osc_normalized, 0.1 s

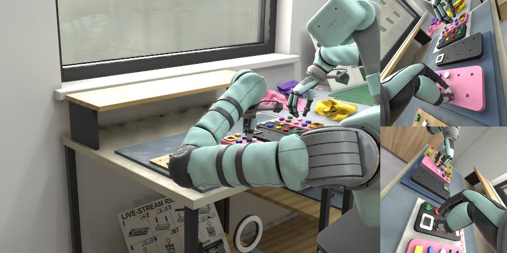R 516 -314 86, 1 2 -100, 49 87 2, 15, tips 12 25 104, 18 53 105, 3 53 106. L 528 -57 55, 1 -1 -100, -61 79 -2, 6, tips 12 -25 105, 13 -50 106, 6 -37 55. Base. Camera -217 1031 479, 64 -72 -28, -75 -66 0

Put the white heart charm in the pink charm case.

[0.000, 0.000, 0.000, 0.000, 0.000, 0.000, 0.61, 0.000, 0.000, 0.000, 0.000, 0.000, 0.000, 0.000, 0.000, 0.000, 0.003, 0.002, 0.003, 0.000, 0.000, 0.000, 1.00, -0.002, 0.024, 0.006, -0.002, -0.026, 0.011, 0.000, 0.000, 0.000, 0.000, 0.000, 0.000]
